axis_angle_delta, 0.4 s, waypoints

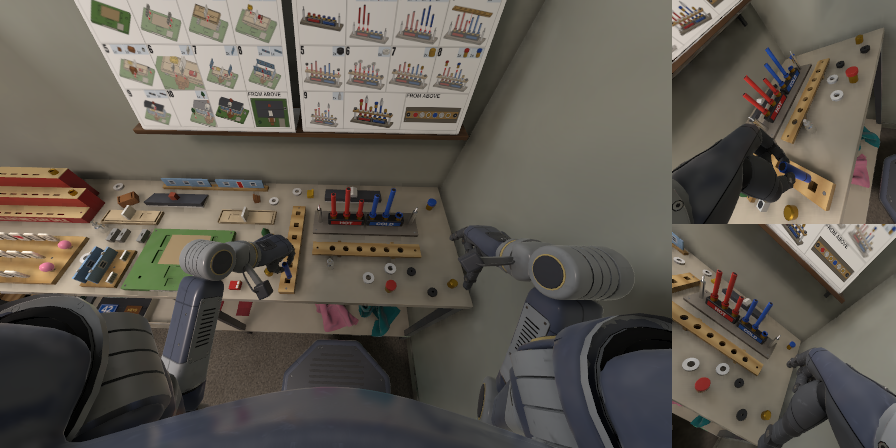R 330 -273 231, 0 0 -100, 100 0 0, 72, tips 15 -12 123, 15 106 124, 6 43 74, -10 40 67, -22 39 60. L 344 150 129, 0 -1 -100, -79 61 0, 2, tips 15 -35 124, 16 -60 125, 7 -44 65, -10 -41 57, -21 -40 52. Base. Camera 102 3 699, 56 2 -83, 3 -100 0

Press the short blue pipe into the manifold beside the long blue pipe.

right position: 0.0 -0.1 0.0; gripper: 7.1; thumb: 0.0 0.0 0.0; index: 0.0 0.0 0.0; middle: 0.0 0.0 0.0; ring: 0.0 0.0 0.0; little: 0.0 0.0 0.0
left position: 2.7 -8.3 2.4; rotation: 0.72 -0.46 0.52 0.9; gripper: 0.0; thumb: 0.1 -1.6 -0.6; index: 0.3 1.6 -0.6; middle: 0.0 -0.1 -0.2; ring: 0.0 0.0 -0.1; little: 0.0 -0.1 -0.1
base: 0.0 0.0 0.0
